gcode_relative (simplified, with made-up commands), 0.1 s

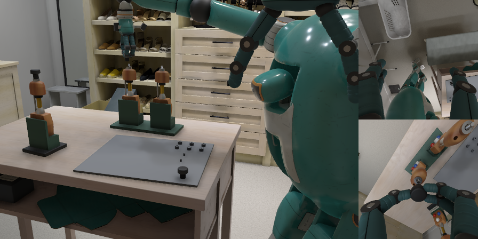R 552 -523 291, 0 0 -100, -30 95 0, 20, tips 0 -20 129, 12 17 130, -12 17 131. L 301 437 381, -1 0 -100, 82 -58 -1, 126, tips 0 75 145, 12 -74 147, -12 -74 147. Base. Camera 485 837 466, -10 -95 -31, -99 10 0

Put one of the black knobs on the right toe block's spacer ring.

T1 G91 G1 X-1.9 Y-0.2 Z-1.2 A0.0 B0.0 C0.0 S5.2
